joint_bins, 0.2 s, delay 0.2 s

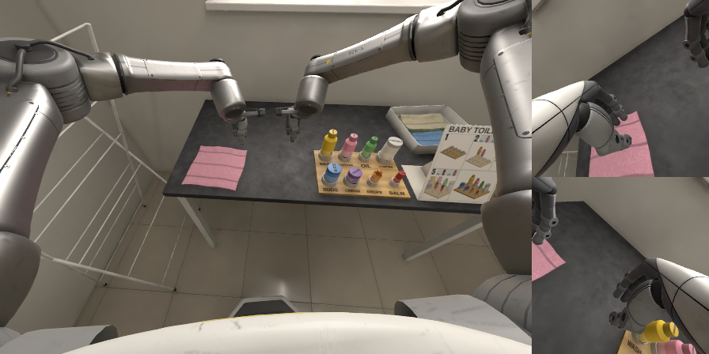R joints 102 45 -117 84 -104 39 -108, 708 -144 198, -6 0 -100, 100 1 -6, 25, tips 15 30 134, 25 71 135, 7 72 135, -11 72 131. L joints 90 37 -92 80 -115 59 -107, 706 43 197, -6 0 -100, -100 -1 6, 25, tips 15 -30 134, 25 -71 135, 6 -71 136, -11 -72 132. Torso joints 799. Base. Head -4 52. Camera 133 -6 690, 61 -4 -79, -7 -100 0

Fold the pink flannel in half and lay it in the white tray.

126 115 129 123 122 134 146 62 128 128 128 128 128 128 128 128 128 128 128 128 122 135 126 127 125 116 118 60 128 128 128 128 128 128 128 128 128 128 128 128 128 128 128 128 128 128
